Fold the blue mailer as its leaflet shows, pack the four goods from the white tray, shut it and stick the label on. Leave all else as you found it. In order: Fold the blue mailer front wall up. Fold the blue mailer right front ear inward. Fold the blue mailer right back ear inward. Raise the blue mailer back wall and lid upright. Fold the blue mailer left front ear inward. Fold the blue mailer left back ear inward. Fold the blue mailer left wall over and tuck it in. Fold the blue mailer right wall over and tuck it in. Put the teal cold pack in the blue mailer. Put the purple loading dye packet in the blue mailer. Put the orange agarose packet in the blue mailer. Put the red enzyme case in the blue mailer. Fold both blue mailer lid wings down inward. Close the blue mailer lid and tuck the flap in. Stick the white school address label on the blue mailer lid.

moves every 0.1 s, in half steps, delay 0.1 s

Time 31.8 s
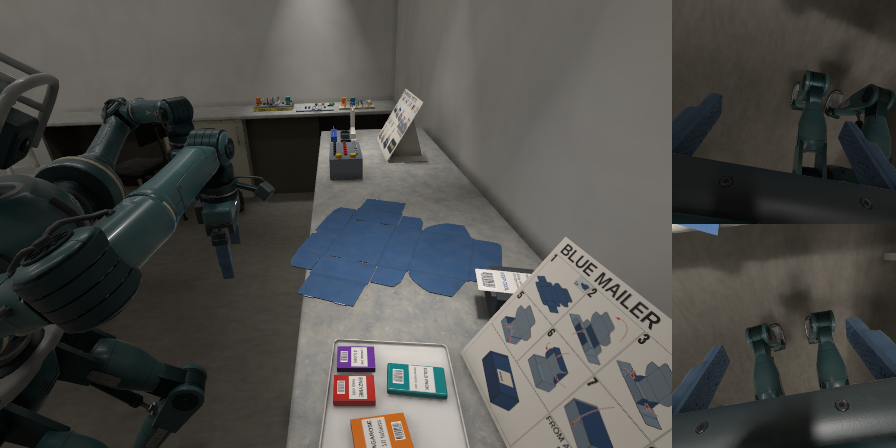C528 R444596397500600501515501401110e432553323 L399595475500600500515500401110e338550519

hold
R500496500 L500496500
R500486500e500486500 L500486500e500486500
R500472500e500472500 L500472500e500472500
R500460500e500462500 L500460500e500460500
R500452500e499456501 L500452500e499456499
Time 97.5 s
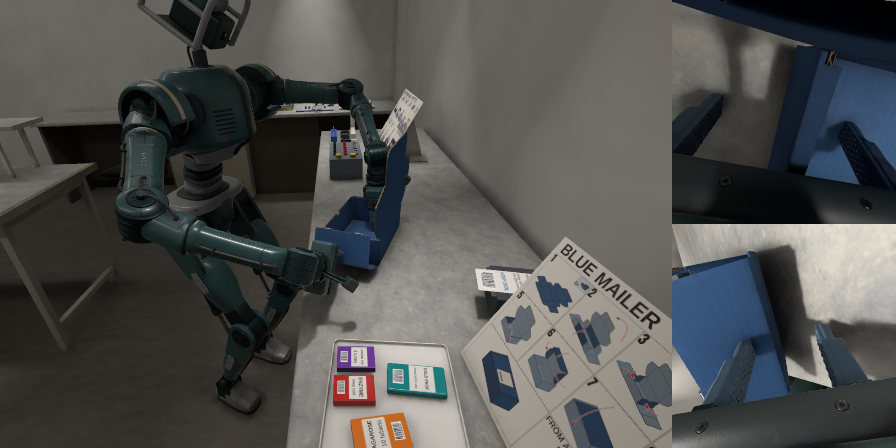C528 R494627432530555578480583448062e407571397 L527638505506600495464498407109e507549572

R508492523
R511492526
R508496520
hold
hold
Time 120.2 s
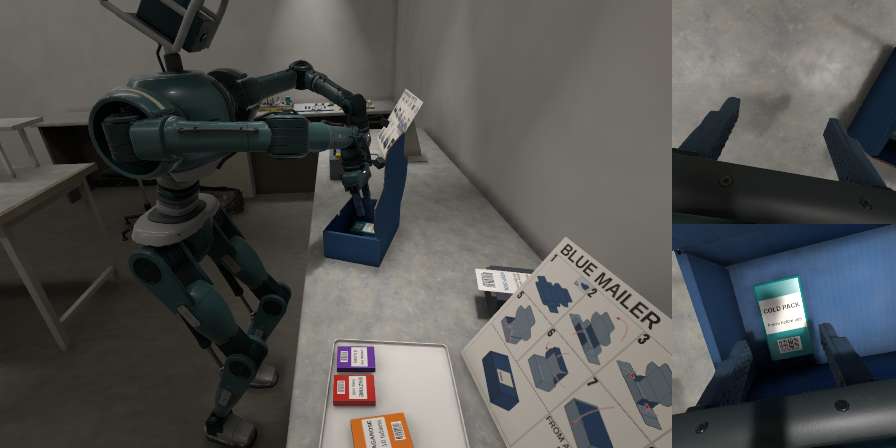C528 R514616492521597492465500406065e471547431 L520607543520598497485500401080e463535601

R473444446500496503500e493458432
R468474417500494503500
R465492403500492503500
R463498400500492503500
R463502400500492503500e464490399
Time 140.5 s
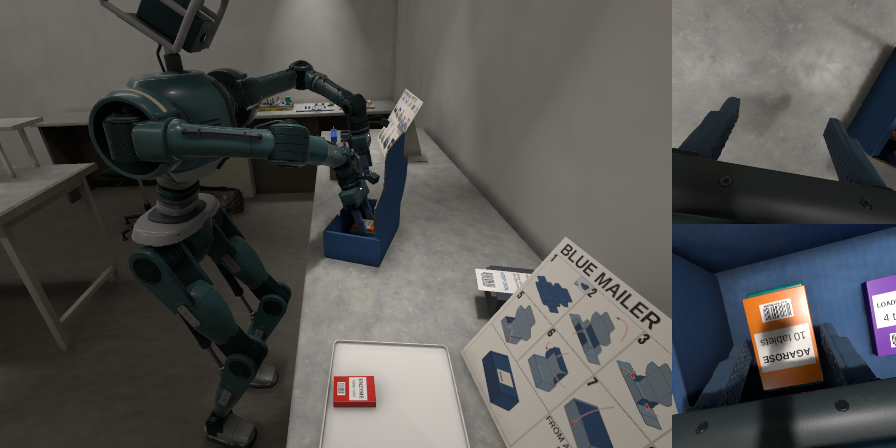C528 R517632491535593487465500406067e471552434 L520607543520598497485500401080e463535601

hold
hold
R496470501
R493438504
R490414504
R486406500e502442487
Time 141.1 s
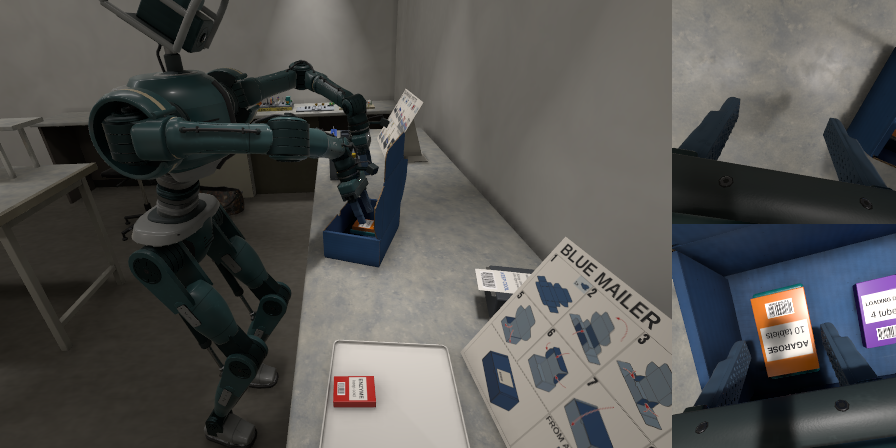C528 R515620491535593487465500406067e471546432 L520607543520598497485500401080e463535601

R482416481499498501500e498438469
R475436457500496503500
R469464430501494504500
R464486410500494506500
R463500403500494506500
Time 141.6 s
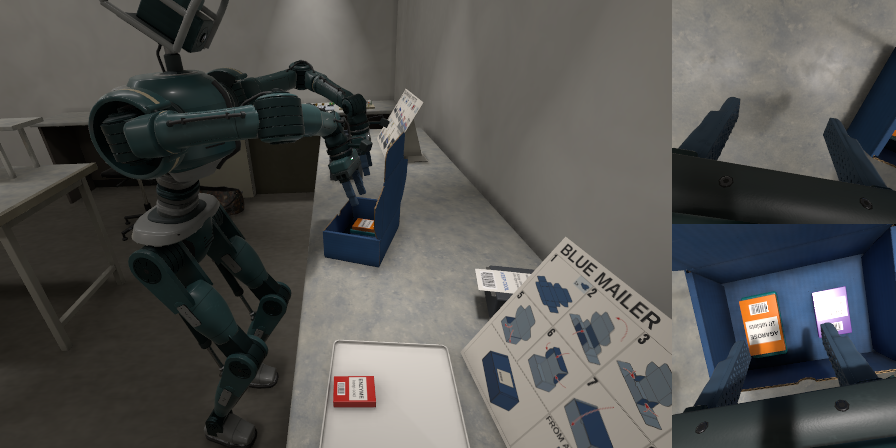C528 R509606480534593489468500405067e470535420 L520607543520598497485500401080e463535601

R464502402500492506500e470490402
R465504400500492506500e461488402
R465504400501492507500e454492406
R467504399501492507500e445498405
R470504399501492507500e438498410
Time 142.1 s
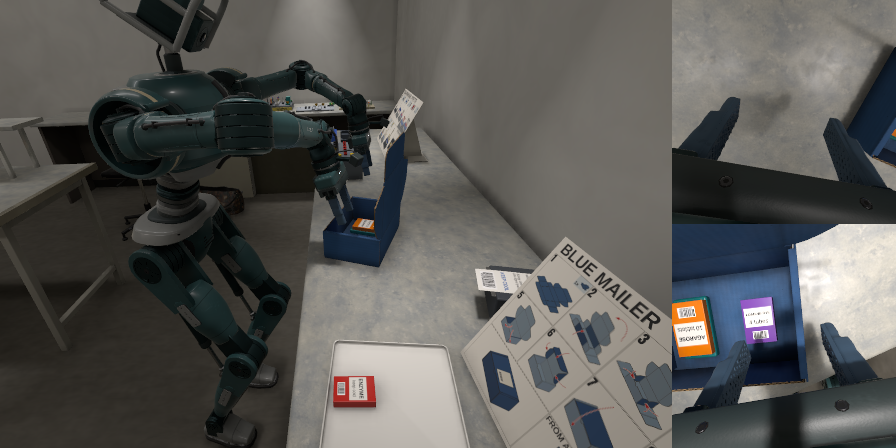C528 R499606454529595492475500403067e461533393 L520607543520598497485500401080e463535601

R474502398500490508500
R478502399500490508500
R485502395500490508500
R491502395500488508500
R497502395500490506500e428502450
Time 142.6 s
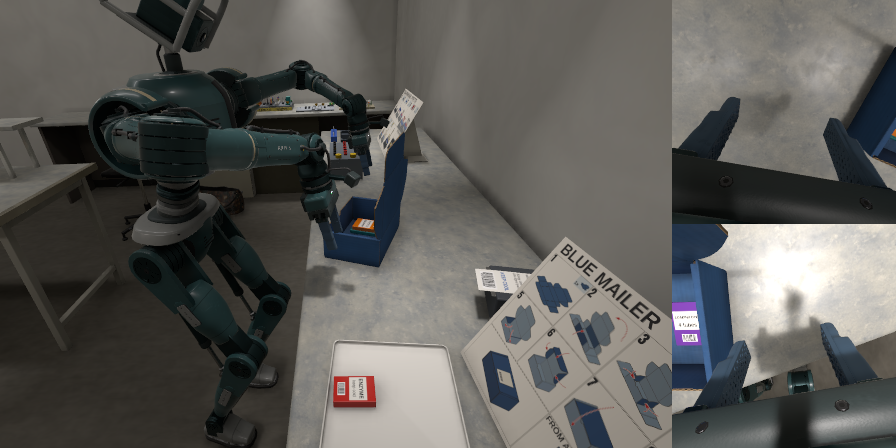C528 R493607426523597496485499401067e442534370 L520607543520598497485500401080e463535601

R498504394500492506500
R498504394500492506500
R498506394500494506500
R500508392498494504500
R499506395500494503500e452504482
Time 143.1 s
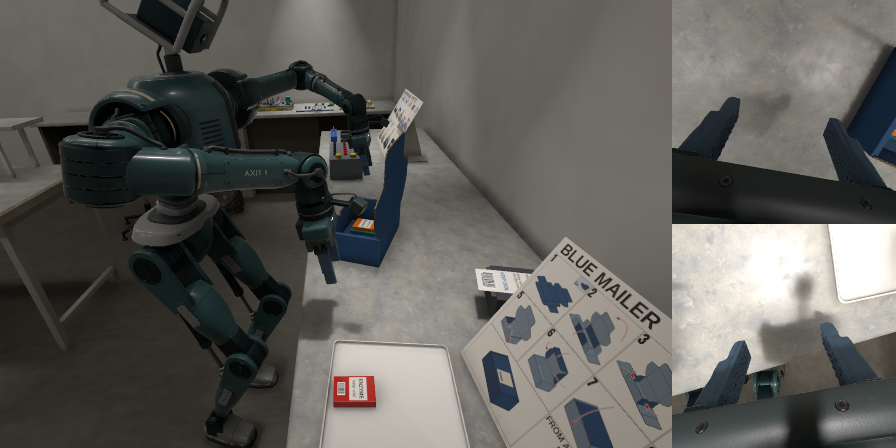C528 R492608394518598498493499400067e420537357 L520607543520598497485500401080e463536602

R499506395500496503500
R500506392499496501500
R498508394498496504500
R498508397498496504500
R499508395500496503500
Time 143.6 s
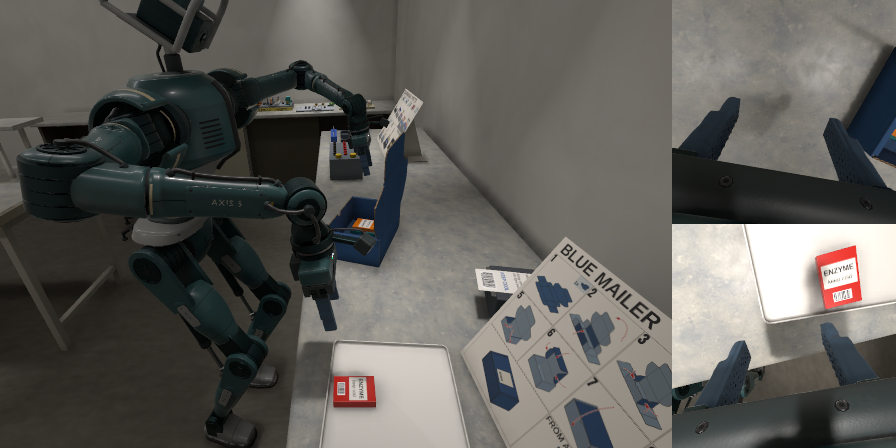C528 R492610369515599499496500400067e412539355 L520607543520598497485500401080e463535601

R499506401499496501500
R500504439
hold
R500500500
R500498500500500500500
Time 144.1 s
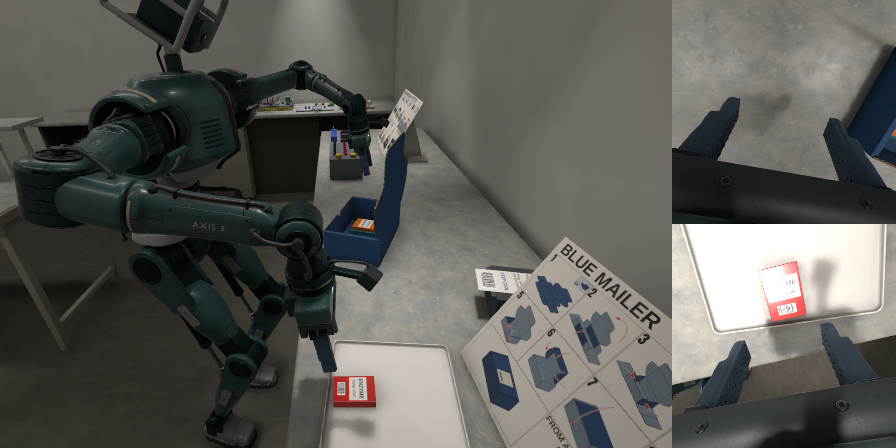C528 R492611352514599500499500400067e410541354 L520607543520598497485500401080e463535601

R500500500
hold
hold
hold
R514524497500500500497e521500505
R526548495e539506509
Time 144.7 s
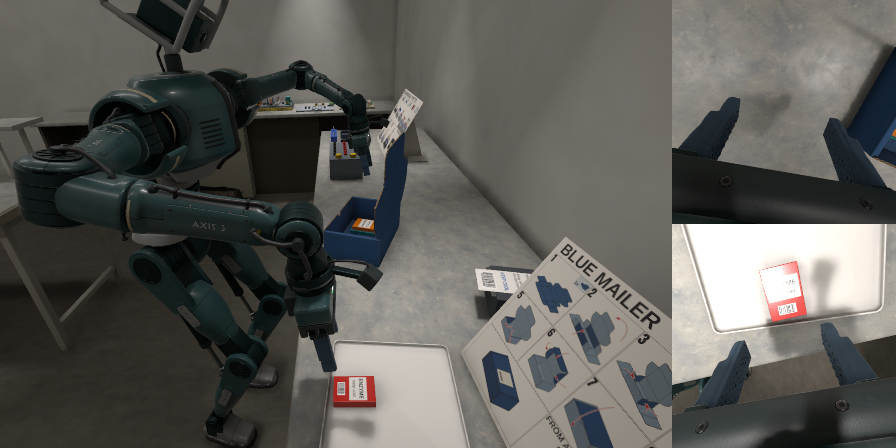C528 R492612352514599500498500400067e410541354 L520607543520598497485500401080e463535601

R530560494e545512512
R528558495500498500500e544514514
R526558498e544518514
R521558499e534524515
R513548499
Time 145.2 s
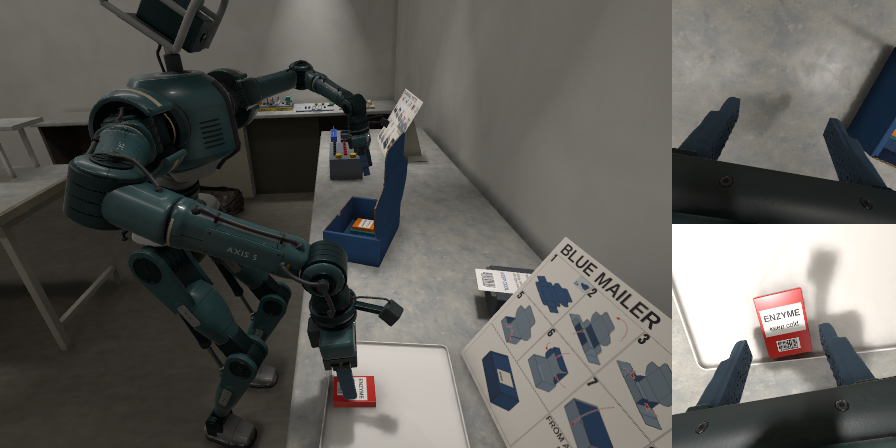C528 R499627351514599500499500400064e422544358 L520607543521598497485500401080e463535601

R504532499
R500524500
R500522500
R500514500
hold
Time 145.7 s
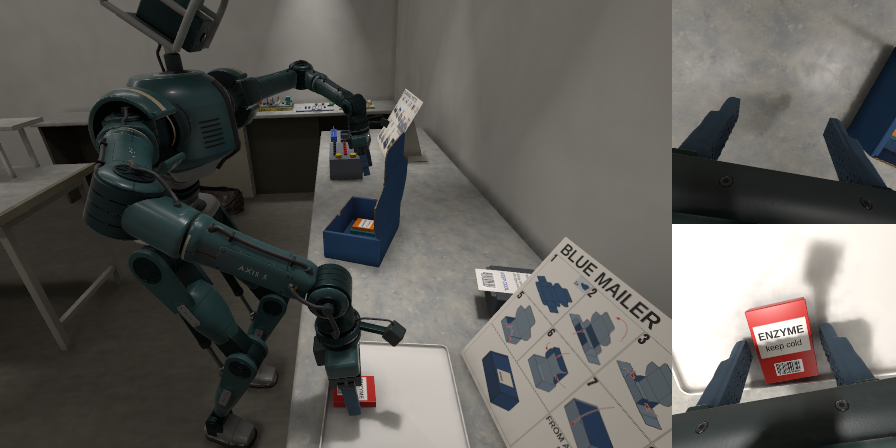C528 R500636351514599500499500400064e426548360 L520607543520598497485500401080e463535601

hold
R500500500500500500497
hold
hold
R500500500500500500497
hold
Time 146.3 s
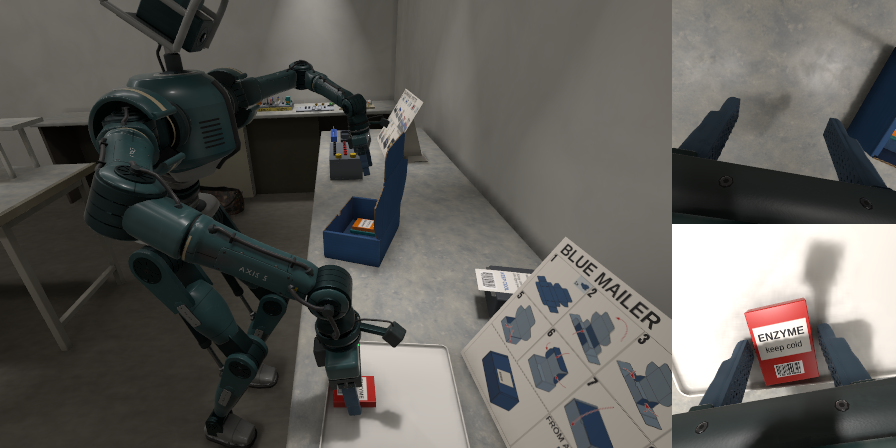C528 R501636351514599500499500400058e426549360 L520607543520598497485500401080e463535601

R499500499500500500497
hold
R500500500500500500497
hold
R500500500500500500497
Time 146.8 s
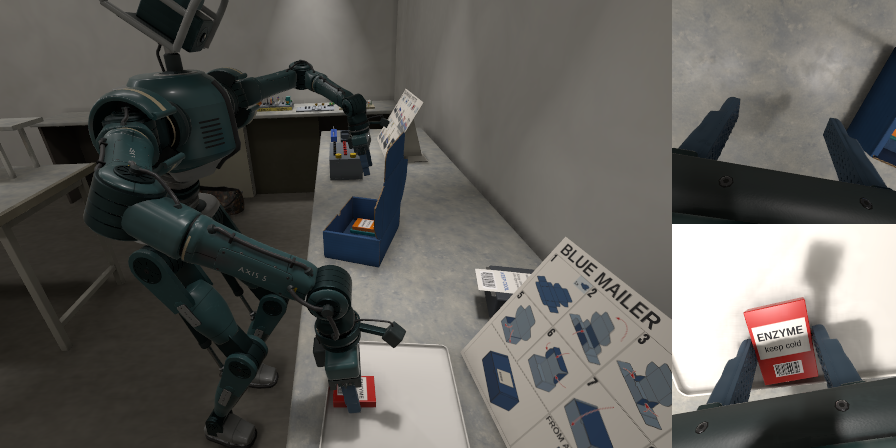C528 R501636351514599500499500400052e426549360 L520607543520598497485500401080e463535601

hold
R500500500500500500497
hold
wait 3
R500476500
R499450501
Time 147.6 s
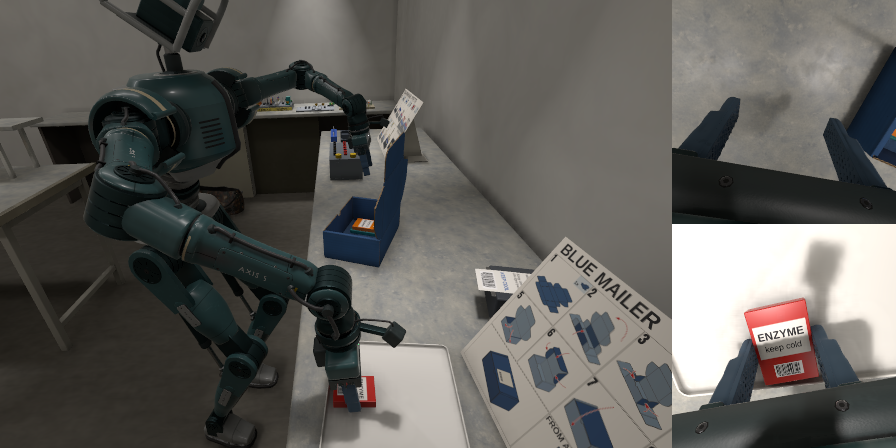C528 R500636351514599500500500400050e426549360 L520607543520598497485500401080e463535601

R493422501
R487406507e466460488
R487410535500502500500
R486430566
R487454590501504501500
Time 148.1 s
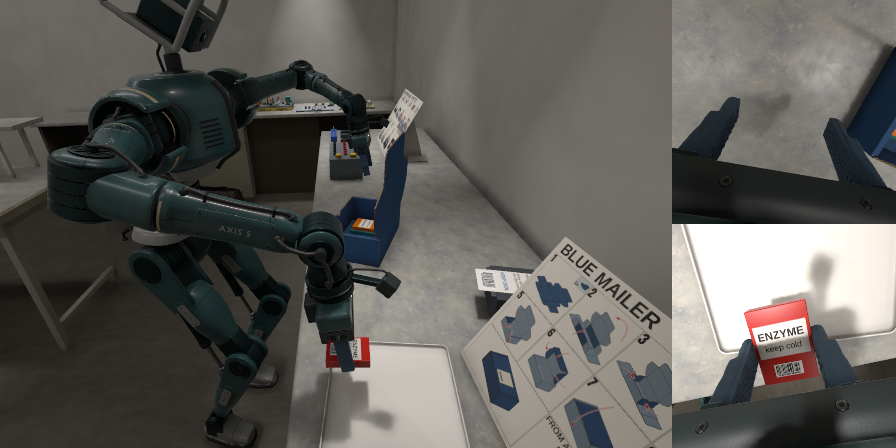C528 R498614356514599500499500400050e418541357 L520607543520598497485500401080e463535601

R488470600501504501500
R489482604500504500500
R492486607500504500500e522484509
R492490607501504501500e532480513
R492492607501504501500
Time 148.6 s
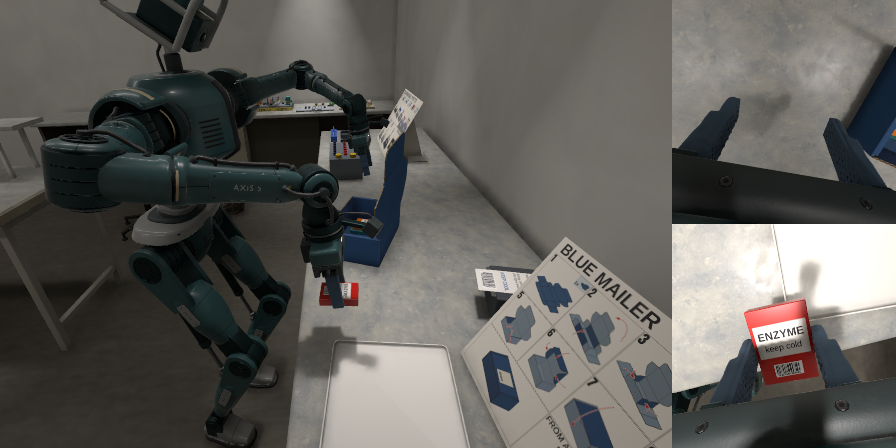C528 R495607383514599498495499400050e418537357 L520607543520598497485500401080e463535601

R492494607501506501500
R493494606501506499500
R495494610501506499500
R496494609501508501500e563482540
R498498607501510501500e567480547
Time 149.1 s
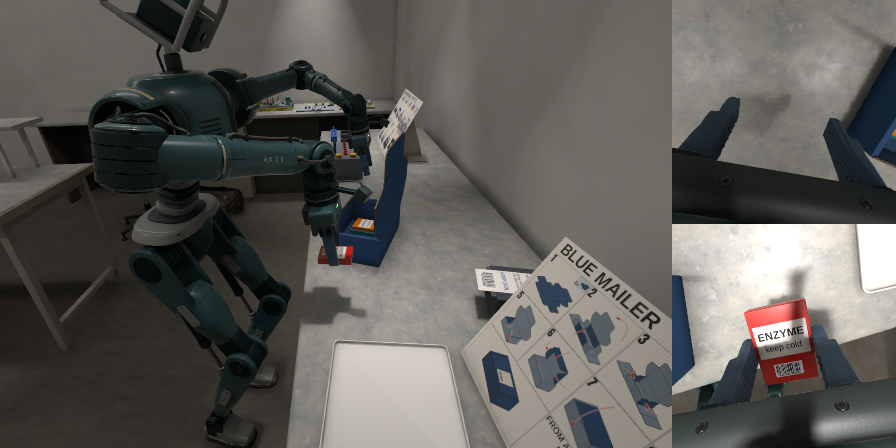C528 R493606413514599498489499401050e431534363 L520607543520598497485500401080e463535601

R502498606501510501500
R509498608503512500500
R513500606501514499500
R520500605500516500500e569494578
R526500602500516500500e566494589
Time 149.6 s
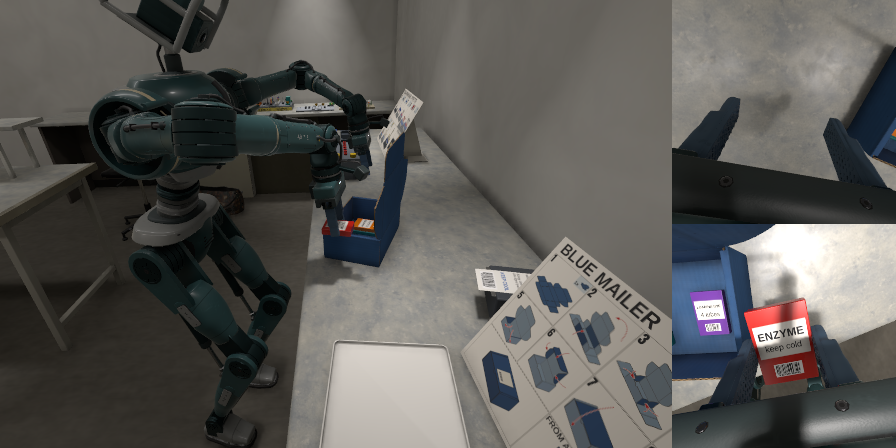C528 R495605442514599496478499402050e450531379 L520607543520598497485500401080e463535601

R530504601501516501500e557502589
R535512594503514500500e550512590
R534538573501510499500e541530577
R527568546501508499500e528544556
R521592519
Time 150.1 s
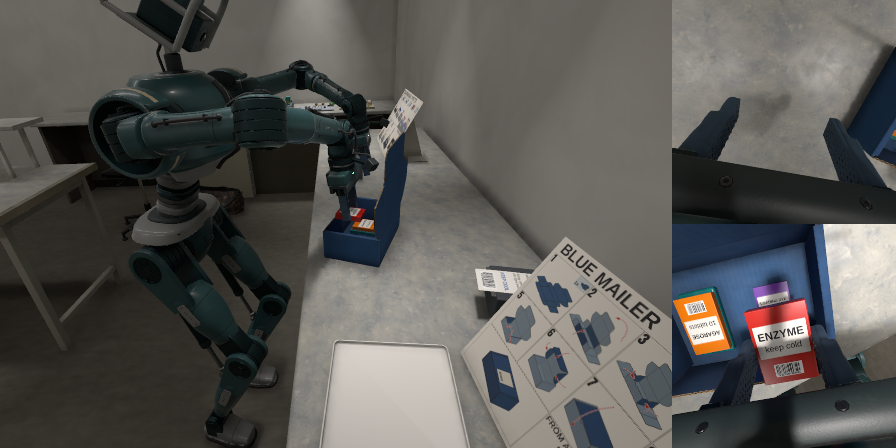C528 R504611465513599495466499406050e465533402 L520607543521598497485500401080e464535601

R517596500
R509574495
R504544496
R504528499
R503524497500500500512
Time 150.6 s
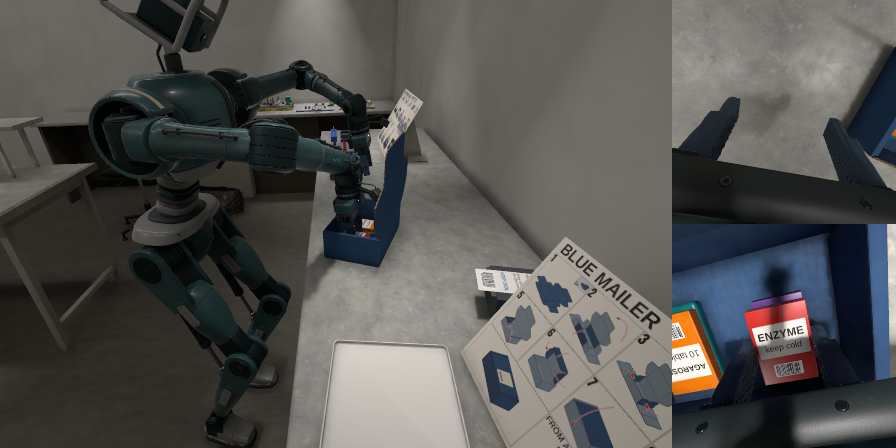C528 R507630466513599495465500406050e468546407 L520607543520598497485500401080e463535601

R501516499
R501506499
hold
hold
hold
R496470501e501474499 L507490496496514498460
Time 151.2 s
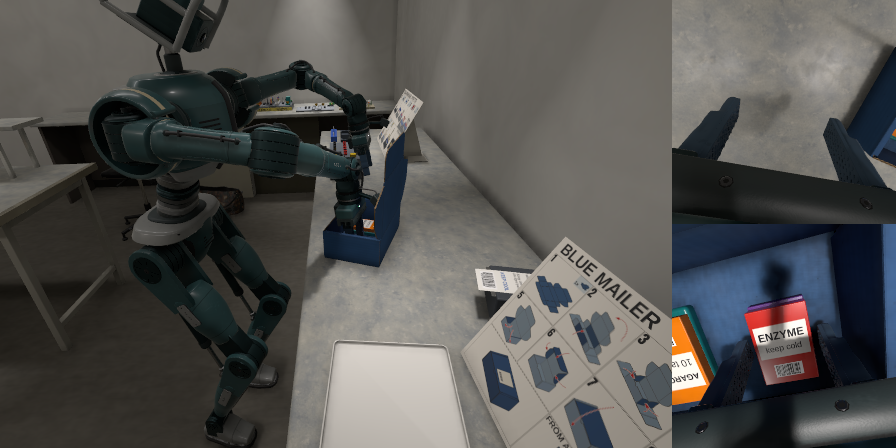C528 R507633466513599495465500406062e468548408 L520607543520598497485500401080e463535601

R491438503 L511480492492528494460
R490412504 L513476490490534493460
R487400504500498500500 L512478489489536494468
R487402495500490500500 L514478489489534494500
R488416487499482499495e484448474 L514478489489534494500
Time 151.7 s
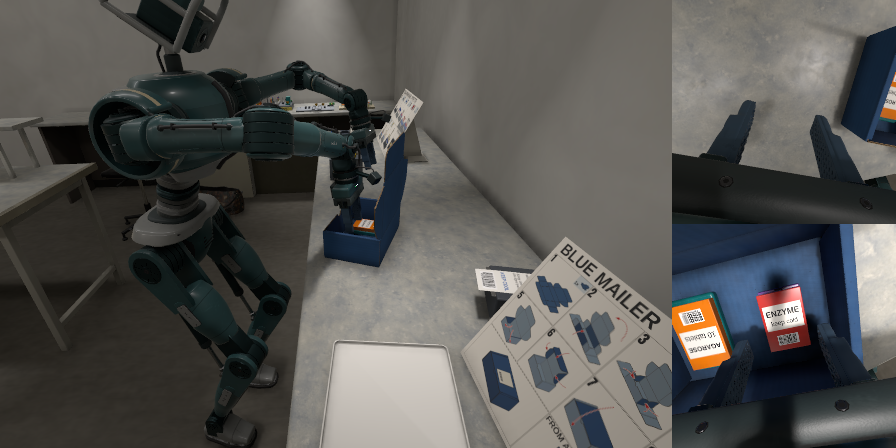C528 R505616467513599496465500406062e467538405 L523602541522596485462494408048e461536604

R489432477499474499500 L513476488490534493500
R489446471500466500492 L513476490490534493500
R491456467500462500500 L511478492489534494500
R494460467501462499500 L512478489489534494500
R494460467500462497500 L512478489490534493500
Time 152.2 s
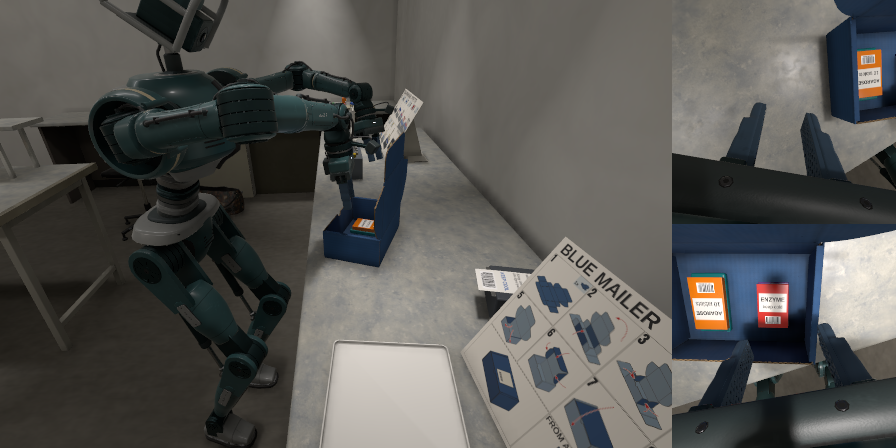C528 R502597460515599500495501400059e459527393 L527596538520592466432488428034e459537605

R492460469500464497492 L512478489492534494500
R491462467501464499500 L513478490490534496500
R492462466500462500497 L514480489489534494500e514498489
R494462467499462499500 L514478489490534493500e516498488
R495462469500462497497 L513478490490534493500e517500486
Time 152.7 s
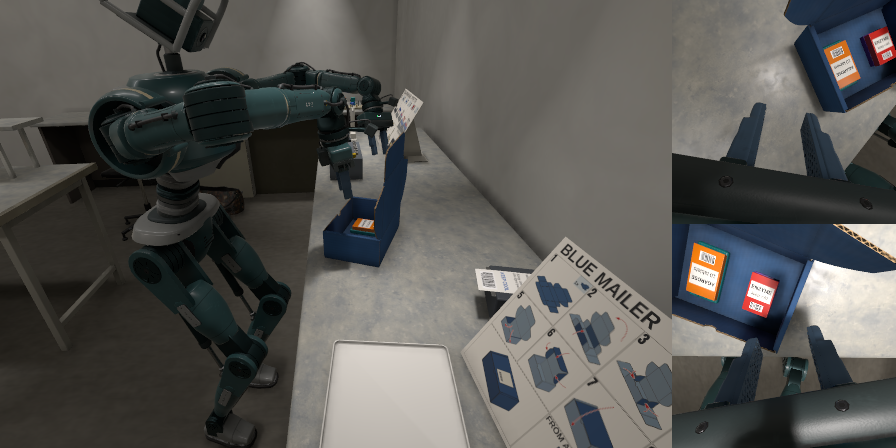C528 R500587452516599506526501403044e453526384 L530590535512588454414486451034e462537603

R495464466501462499500 L516480490489534494500e522504482
R498464466501462499497 L517482489489534494500e526504478
R501468469500464497500 L519482488490534493500e525500476
R505470470499462499500 L519482488490534493500e529502472
R509472469499462499500 L524486488492534494500
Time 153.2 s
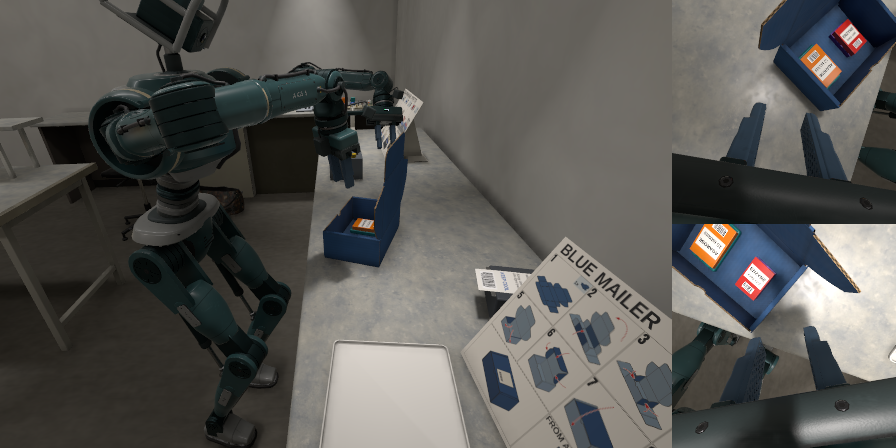C528 R499576442514598512561501421038e445525375 L535584532500582442402489486034e469538597

R515474469500462497497 L530490488492534494500
R525480471501462499500 L536492485490534493500
R532486472500462500500 L540494481490534493500
R543496475500464497500 L541500480492532494500
R550504480500468497500e518506516 L543506478492530494500
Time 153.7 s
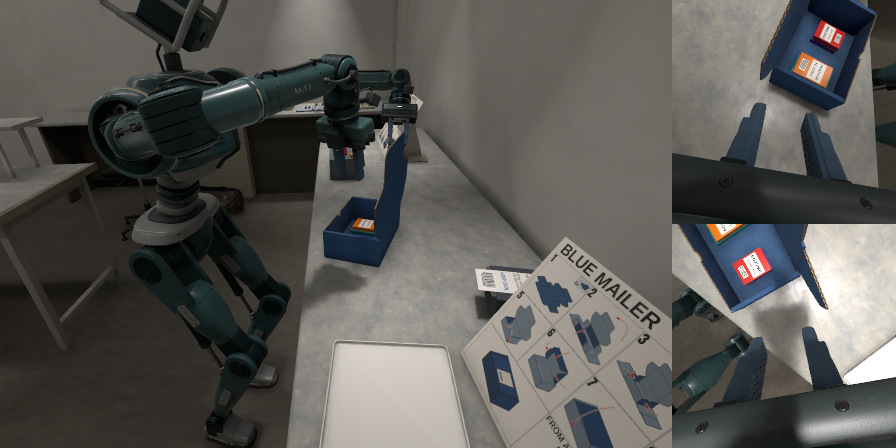C528 R504571435510598517583501444035e444526374 L543582528486577437401494515034e479540585

R547530488500472497500e525514520 L532524467492526494500
R541558499499478499500e526528519 L515542449493520496500
R525556503500486500500e518522513 L504540460497510497500
R510526502e507512504 L502518484
Re499502499 L500502500
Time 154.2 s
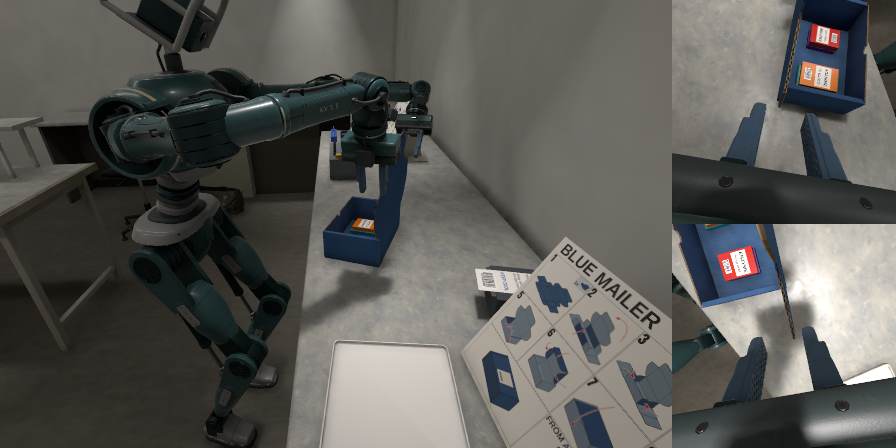C528 R515580433507598520594501465035e450531379 L549589519475573436407500536034e488545564

L500498500500500500500
hold
hold
R503516503499500499496 L495514489500500500496
R503534506 L491526476
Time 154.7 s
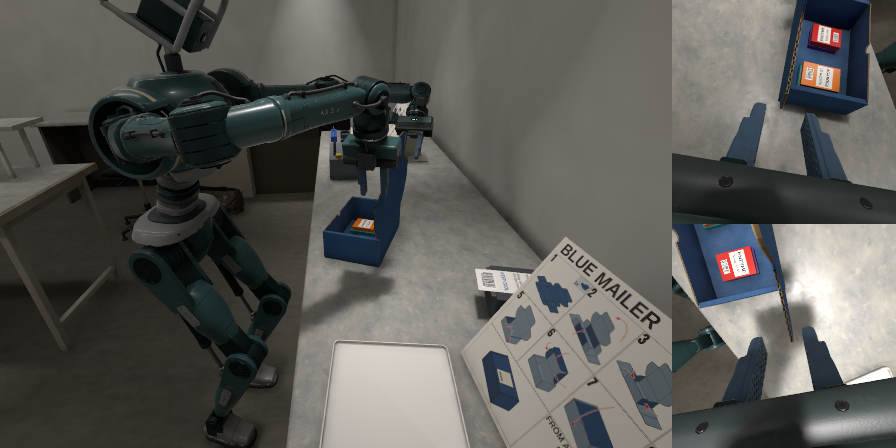C528 R515580433507598520594500465035e450531378 L549589519475573436407500536034e488546563

R504544507500500500500 L488532470
R506542506 L488530470
R506540506 L486530471
R503538506 L488530473e501506501
R501524504 L495518483
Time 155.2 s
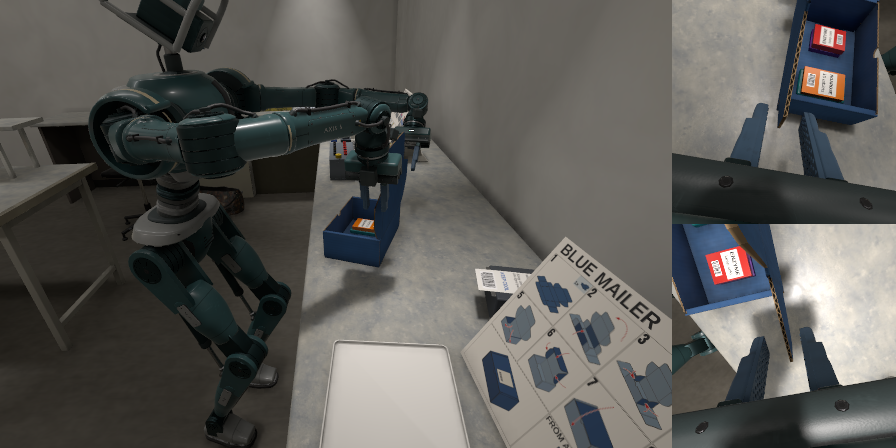C528 R516591434507598519594500465031e452536379 L546597511475573436407500536030e487549566

R501508501 L499504493
R500500500
R500500500500500500470 L500500500500500500470
hold
L500500500
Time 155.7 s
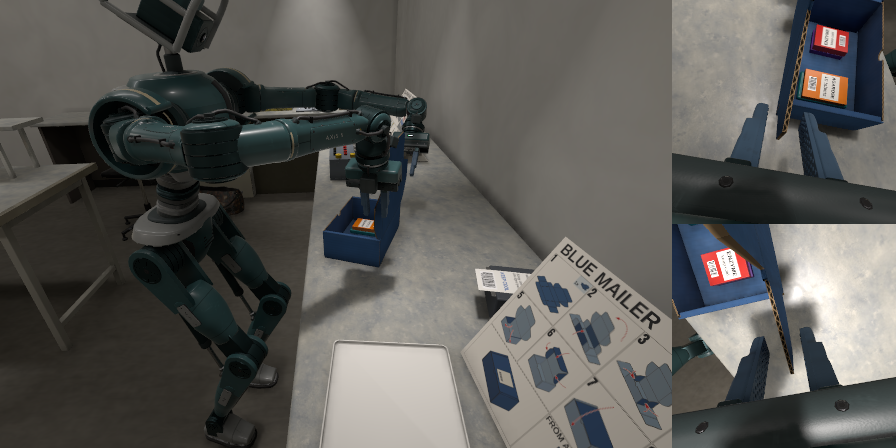C528 R517594435508598519594500465030e452537379 L545599509475573436407500536026e487549566

hold
hold
hold
R499500501500502500500 L499500501500498500500
R493500504500514500500 L494500503500486500500
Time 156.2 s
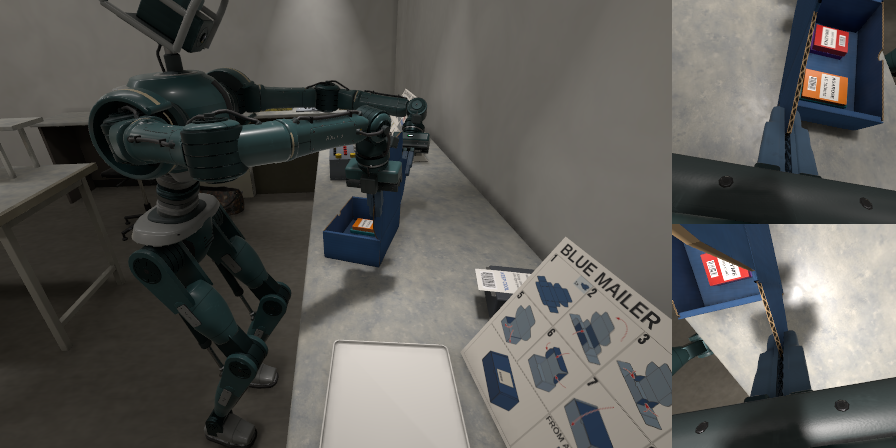C528 R517594435508598519594500465003e452538380 L545599509475573436407500536002e487549566

R487498507500528500500 L487502504500472500500
R484498510501536501500e493490493 L483502505500464500500
R487500510501538501500e492484494 L480502505500462500500
R487500510501538501500e493486496 L480502502500462500500
R486498511501538501500 L480502500500464500500
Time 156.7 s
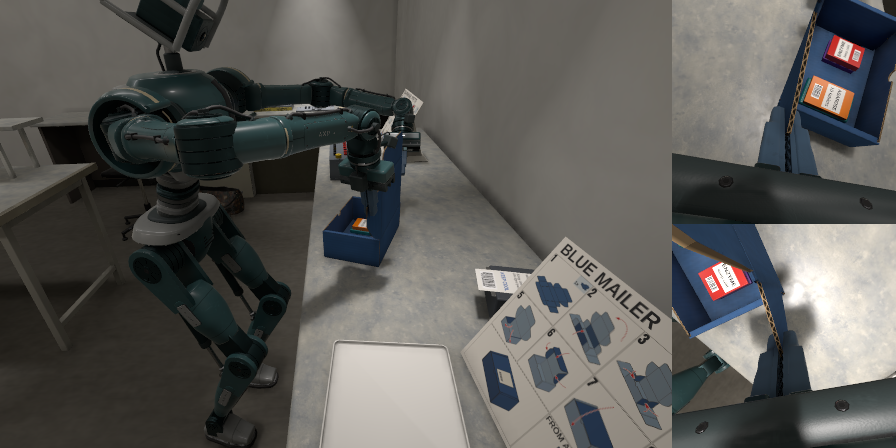C528 R514594436512598517582499443002e450535378 L542599510492573432401500512002e481548581

R487498512501538501500 L482502498500464500500
R490500513501538501500 L482502498500464500500
R491500514501538501500 L480502497500464500500
R491500517501536501500 L482500495500464500500e480472522
R491498517501536501500 L482500493500464500500
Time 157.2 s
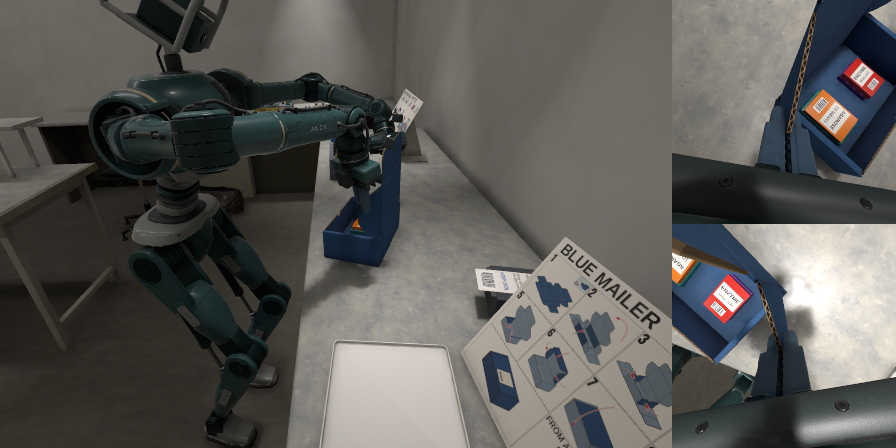C528 R511594439518598511558499418002e450533378 L537599510516573434403500477002e472545594

R493500518501536501500 L483500491500466500500
R495500518501536501500 L483500488500466500500
R495500518501536501500 L483500488501466501500
R497498520501536501500e514488520 L483502485501466501500
R498498521501536501500e515488522 L483502483500466500500
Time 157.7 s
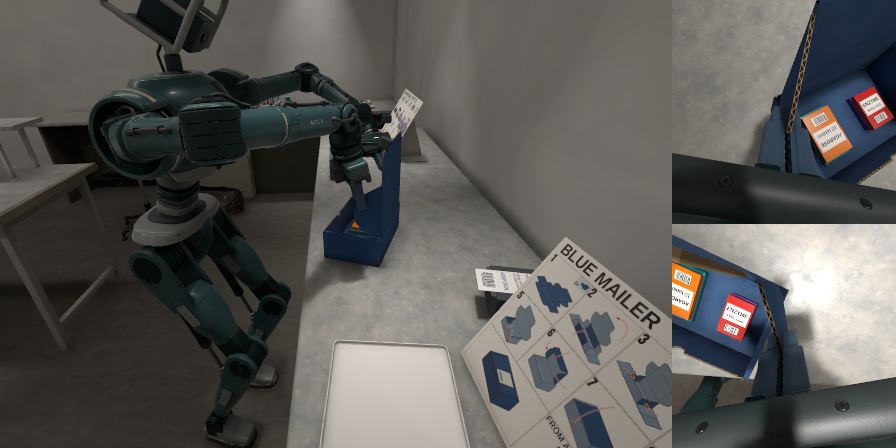C528 R509594443521598505526499403002e452532381 L532599508538573443417500444002e469536596

R500498520501536501500e515492522 L485502481500466500500
R501500521501536501500e515494522 L486502480501468501500
R502500523501534501500e516494526 L488502479501468501500
R504500521501534501500e515494524 L489502477500468500500
R504500521503532500500e515498524 L491502476500468500500
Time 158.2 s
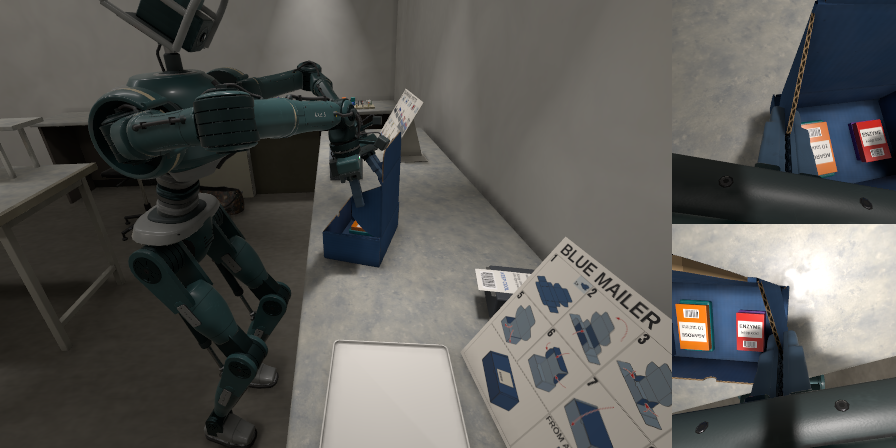C528 R509594448521598497490499401002e456529387 L529599505555573460441500419002e472536593

R507500521501534501500e516496529 L491502476500468500500
R508498523501534501500e516498529 L493502476500468500500
R507500521501530499500e514496526 L493504476500470497500
R495506521497518489500 L489510483496482487500
R484514518495506477500 L485518493491496476500
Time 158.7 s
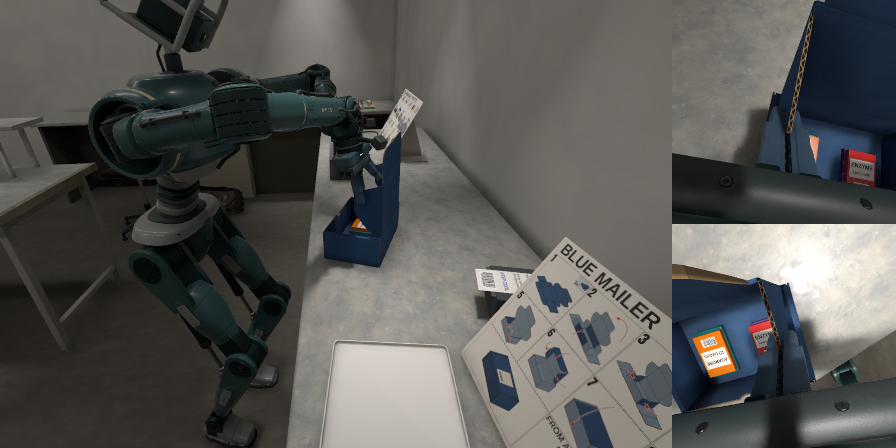C528 R510594452521597489455499411002e461527395 L527599500567572482475500403002e481539581

R477518519491500470500 L480524500488502470500e498542510
R476520518489496469500 L480526500489504469500
R477524516489494469500 L480530500489504469500
R477526516489494469500 L483532500488504467500
R480528517489494469500e518506539 L484534498488504467500
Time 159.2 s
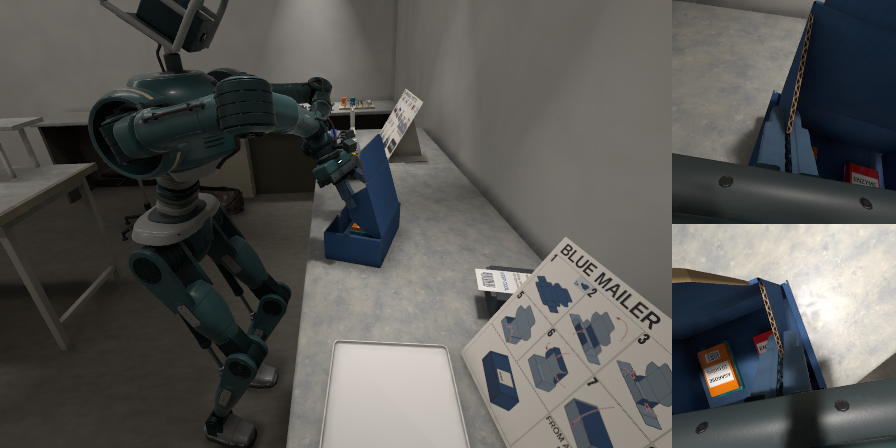C528 R505599454546586479453503412003e462526397 L522603501584549477477496403002e479549583

R481530515488494470500 L484534498489504469500
R483532514488494470500 L487536498491504467500e497552486
R486530514489496471500 L490534496492504472500
R493520513493496484500 L494524494496504484500
hold
